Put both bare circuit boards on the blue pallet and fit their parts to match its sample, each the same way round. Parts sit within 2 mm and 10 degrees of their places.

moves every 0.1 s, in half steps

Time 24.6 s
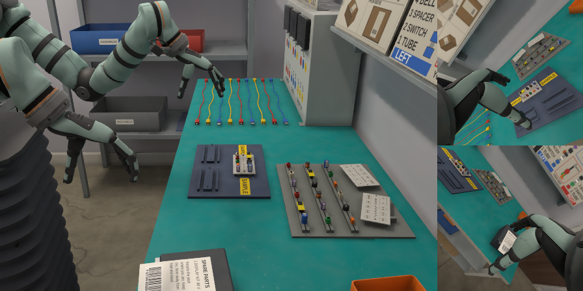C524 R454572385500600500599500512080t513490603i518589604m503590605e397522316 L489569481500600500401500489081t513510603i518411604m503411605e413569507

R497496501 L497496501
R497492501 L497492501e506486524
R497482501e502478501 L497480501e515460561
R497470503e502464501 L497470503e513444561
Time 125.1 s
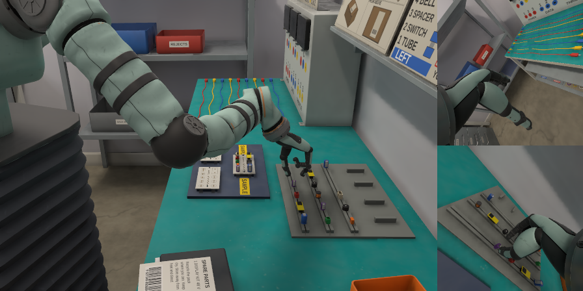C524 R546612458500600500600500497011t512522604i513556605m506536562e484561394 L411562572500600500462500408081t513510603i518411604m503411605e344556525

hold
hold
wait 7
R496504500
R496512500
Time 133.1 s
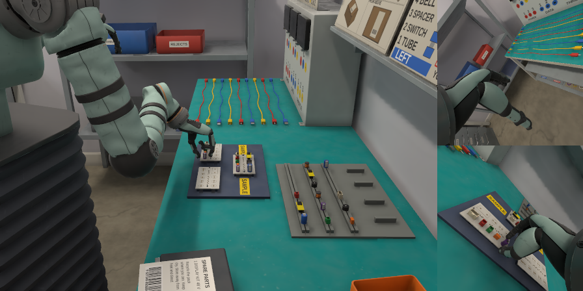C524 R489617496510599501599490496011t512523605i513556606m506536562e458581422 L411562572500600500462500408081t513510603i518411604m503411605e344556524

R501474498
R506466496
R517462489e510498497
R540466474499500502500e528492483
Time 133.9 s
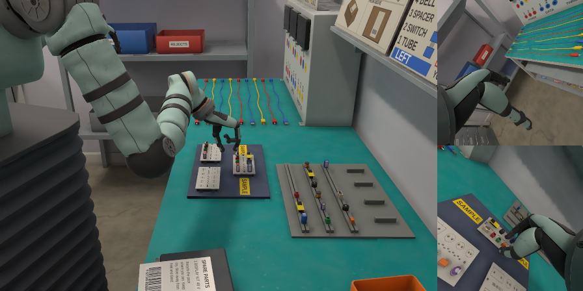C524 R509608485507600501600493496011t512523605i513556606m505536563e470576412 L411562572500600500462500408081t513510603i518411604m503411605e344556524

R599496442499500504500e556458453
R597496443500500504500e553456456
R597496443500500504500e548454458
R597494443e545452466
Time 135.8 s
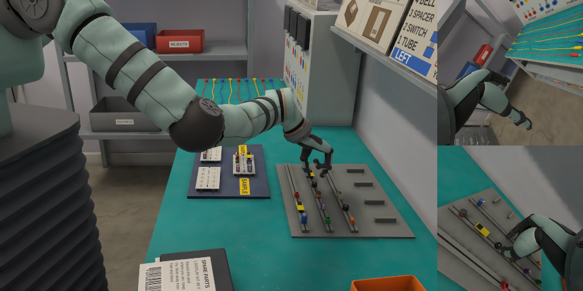C524 R558613458500600500600500497011t512523605i513556606m505536563e490556399 L411562572500600500462500408081t513510603i518411604m503411605e344556524

R498514499
R498520499
R497520501
R496516499
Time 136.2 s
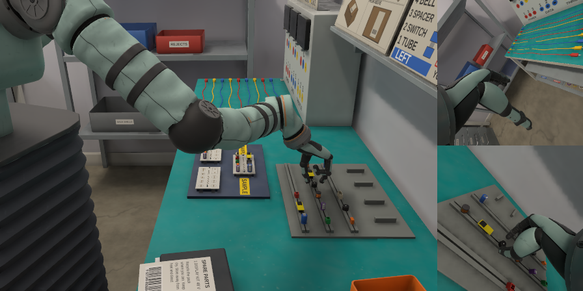C524 R558617458500600500600500497011t512523605i513556606m505536563e490557400 L411562572500600500462500408081t513510603i518411604m503411605e344556524

R496510499
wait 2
R498496499
hold
Rt501504500i500496500
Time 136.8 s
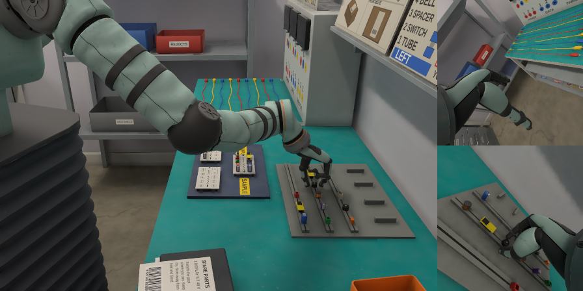C524 R558619458500600500600500497011t512523605i513556606m505536563e489558401 L411562572500600500462500408081t513510603i518411604m503411605e344556524

Rt501506500i500494500
Ri500494500
Rt500505500i500494500
Rt500501499i500497499
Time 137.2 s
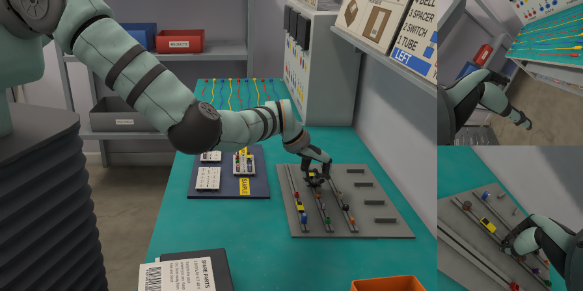C524 R558619458500600500600500497004t513527605i513551606m505536563e489558401 L411562572500600500462500408081t513510603i518411604m503411605e344556524

Rt500501499m500500499
R498494499
R498488499m500500498
R498478499
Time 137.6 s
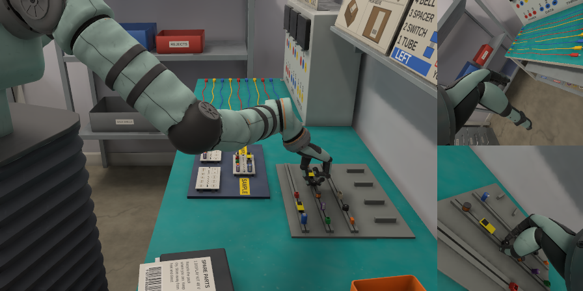C524 R558619458500600500600500497004t513526604i513550605m505537562e489558400 L411562572500600500462500408081t513510603i518411604m503411605e344556524

R496464500
R490454505
R474458518e503494497
R455466534e498504506
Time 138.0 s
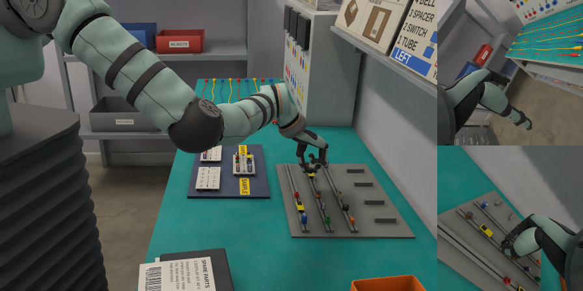C524 R554610461500600500600500497004t513526604i513550605m505537561e490556399 L411561572500600500462500408081t513510603i518411604m503411605e344556524

R435478552e488522519
R422490564e481534533
R416496569e475538542
R413496572e473540549
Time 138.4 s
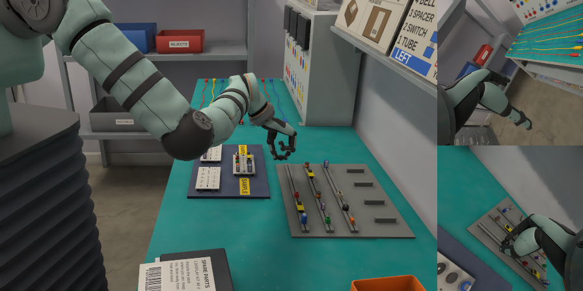C524 R537608475500600500600500497004t513526604i513550605m505537561e486563405 L411562572500600500462500408081t513510603i518411604m503411605e344556524

R411498571e469540554
R411498571e465538559
R413496572e461536562
R413496570e460532566
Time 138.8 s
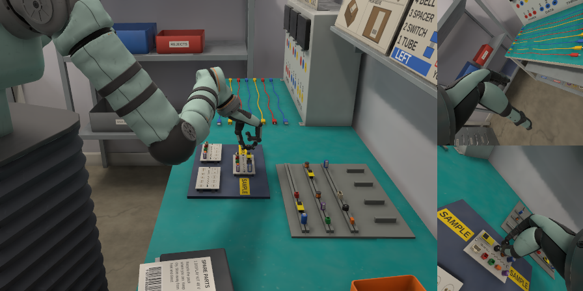C524 R520608489500600500600500497004t513526604i513550605m505537561e478571417 L411562572500600500462500408081t513510603i518411604m503411605e344556524

R417498567e458526565
R423498563e459520562
R433502552e465514553
R446510539
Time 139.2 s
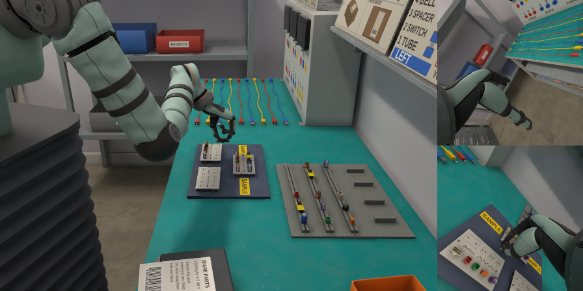C524 R501609504500600500600500497004t513526604i513550605m505537561e469576430 L411562572500600500462500408081t513510603i518411604m503411605e344556524

R465518525
R482524513
R492524503
R497518501
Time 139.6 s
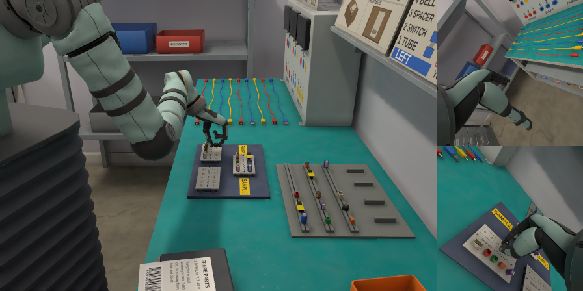C524 R498615507500600500600500497004t513526604i513550605m505537561e466577433 L411562572500600500462500408081t513510603i518411604m503411605e344556524

hold
hold
R499496497
hold
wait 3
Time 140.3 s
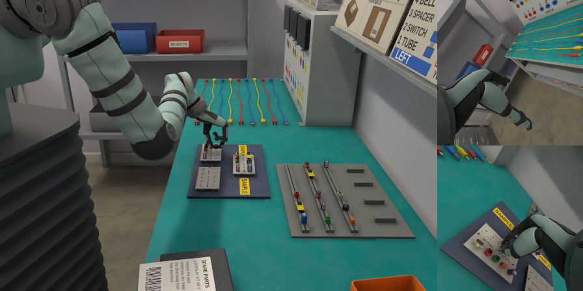C524 R498615507500600500600500497004t513526604i513550605m505537561e466577433 L411562572500600500462500408081t513510603i518411604m503411605e344556524

R501498498
hold
hold
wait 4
R497500501499500497500
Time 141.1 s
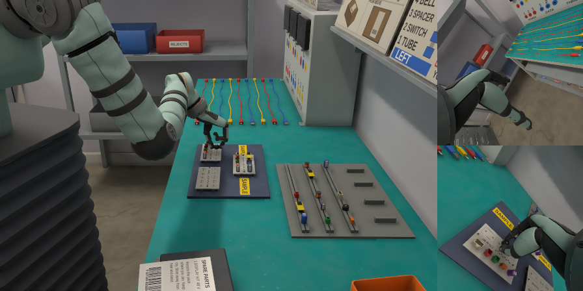C524 R498616507500600500600500497004t513526604i513550605m505537561e466577433 L411562572500600500462500408081t513510603i518411604m503411605e344556524

R497502501
R497502501
hold
R498500499
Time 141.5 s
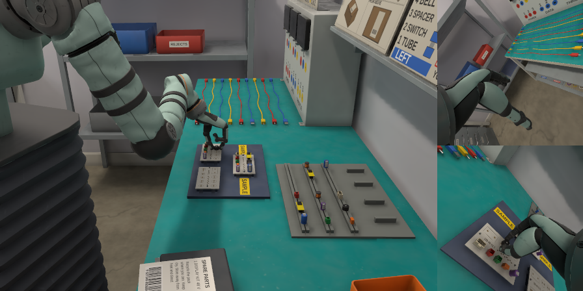C524 R498617507501600500600499497004t513526604i513550605m505537561e466577433 L411562572500600500462500408081t513510603i518411604m503411605e344556524

R499500497
R499500497
R498500499
R498500499
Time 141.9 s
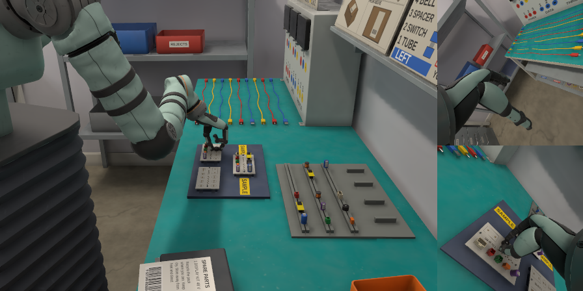C524 R498617507501600500600499497004t513526604i513550605m505537561e466577433 L411562572500600500462500408081t513510603i518411604m503411605e344556524

hold
hold
hold
hold
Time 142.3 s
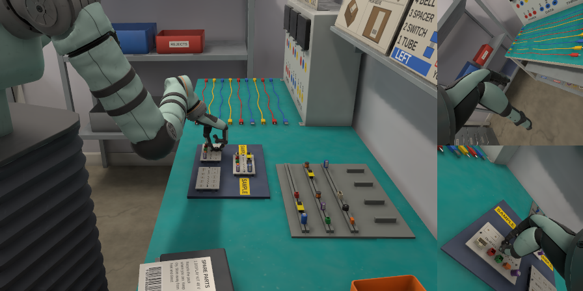C524 R498618507501600500600499497004t513526604i513550605m505537561e466577433 L411562572500600500462500408081t513510603i518411604m503411605e344556524

hold
hold
R498498499
R498500499
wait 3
Rt500501500i500499500
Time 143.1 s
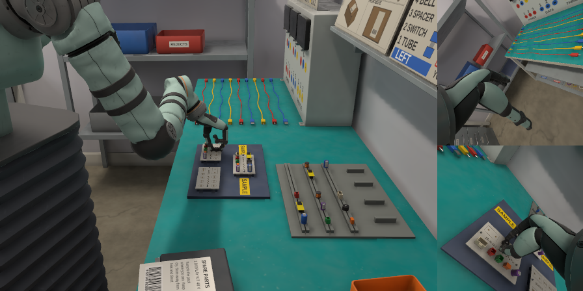C524 R498618507501600500600499497004t513526604i513550605m505537561e466577433 L411562572500600500462500408081t513510603i518411604m503411605e344556524

Rt500501500i500501500
Rt500499500
Rt500498500i500502500
Rt500497500i500503500
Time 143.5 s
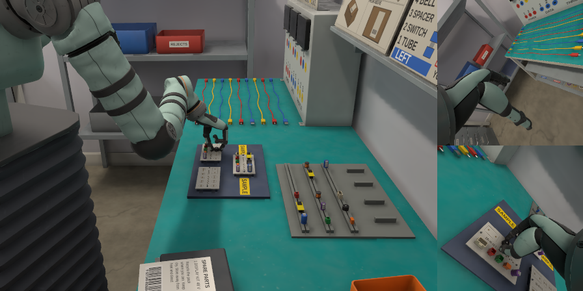C524 R498618507501600500600499497005t513526604i513551605m505537561e466577433 L411562572500600500462500408081t513510603i518411604m503411605e344556524

Rt500496500i499504500
Rt500495500
hold
Rt500495500i500501500
Rt500496501
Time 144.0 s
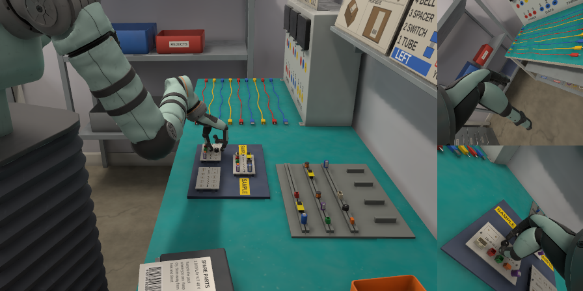C524 R498618507501600500600499497010t513523604i513555605m505537561e466577433 L411562572500600500462500408081t513510603i518411604m503411605e344556524

R497492497t500496501
R497482497
R501468498t500501500i500501500m500500501e505498504
R508458497t500502500
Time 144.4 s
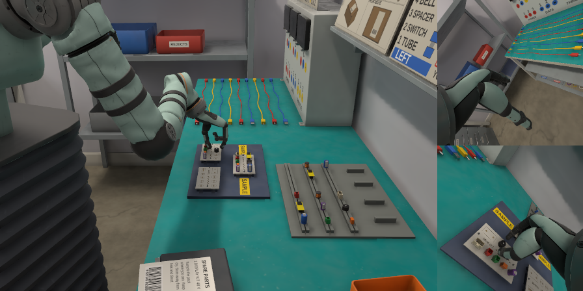C524 R498616507501600500600499497013t512520605i513555605m505537561e466577433 L411562572500600500462500408081t513510603i518411604m503411605e344556524

R526460488t500503500
R549468478t500502500m500500501
R575480466
R595490459e560470467
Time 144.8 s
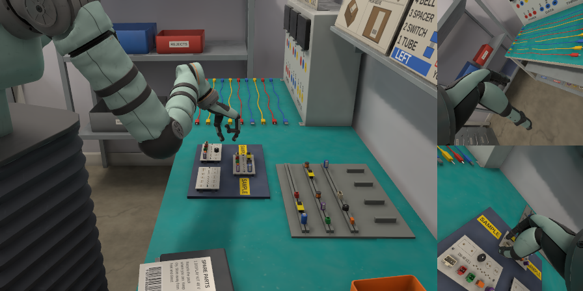C524 R506608504501600500600499497011t513522604i513555605m505537562e472575430 L411562572500600500462500408081t513510603i518411604m503411605e344556524

R603496456e565462465
R606498453e560460467
R606496453e554458471
R605494454502500501500
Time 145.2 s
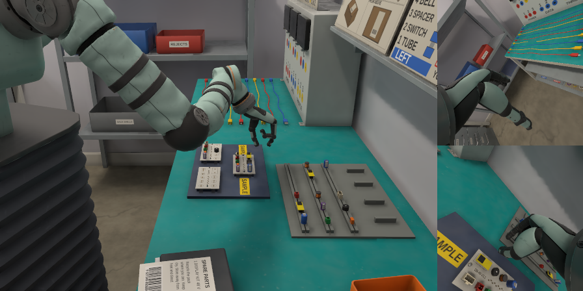C524 R533608493501600499600499497011t513523604i513556605m505537562e485566423 L411562572500600500462500408081t513510603i518411604m503411605e344556524

R597494458
R587496463
R574500468
R557508475
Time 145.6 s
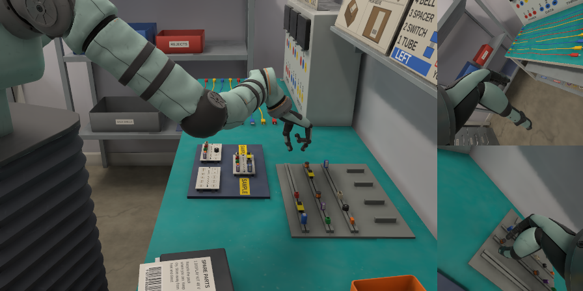C524 R553609485500600500600500497011t513523604i513556605m505537562e492559421 L411562572500600500462500408081t513510603i518411604m503411605e344556524

R536512484
R516512491
R504510495
hold
